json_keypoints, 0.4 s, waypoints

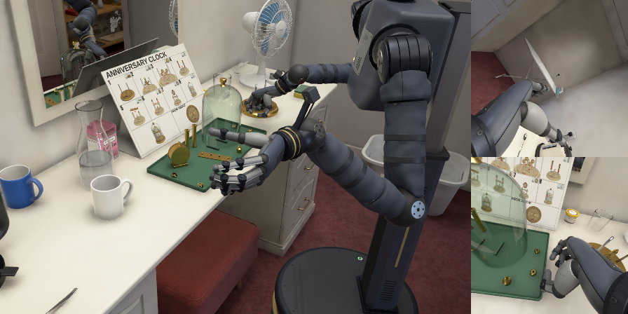R 404 -278 59, 25 35 -90, 82 -57 1, 12, tips 18 28 106, 18 66 108, 6 43 75, -10 40 66, -21 39 59. L 447 562 380, 97 20 12, 19 -98 10, 96, tips 15 12 123, 21 -106 124, 4 -106 125, -13 -107 122, -28 -104 102. Camera 373 1229 762, 5 -86 -51, -99 -9 5
{"right": {"points": [374.3, -319.5, 167.7, 391.1, -269.0, 59.0, 417.0, -287.1, 59.2], "thumb": [17.9, 28.0, 106.0], "index": [17.5, 65.9, 107.6], "middle": [6.1, 43.4, 74.5], "ring": [-10.0, 40.3, 66.3], "little": [-21.3, 39.2, 59.4]}, "left": {"points": [330.7, 537.2, 365.5, 458.5, 505.2, 385.7, 436.1, 618.4, 373.7], "thumb": [15.0, 12.0, 123.1], "index": [21.1, -105.7, 124.2], "middle": [4.0, -106.2, 125.3], "ring": [-12.6, -106.9, 121.5], "little": [-28.1, -104.4, 102.2]}}

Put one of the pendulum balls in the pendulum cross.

{"right": {"points": [390.0, -293.9, 119.9, 398.5, -241.5, 11.1, 427.0, -255.5, 11.2], "thumb": [17.9, 27.9, 106.1], "index": [17.5, 65.8, 107.5], "middle": [6.1, 43.5, 74.7], "ring": [-10.7, 40.4, 66.0], "little": [-20.7, 38.4, 58.8]}, "left": {"points": [330.6, 537.4, 365.2, 458.4, 505.4, 385.4, 436.0, 618.6, 373.4]}}
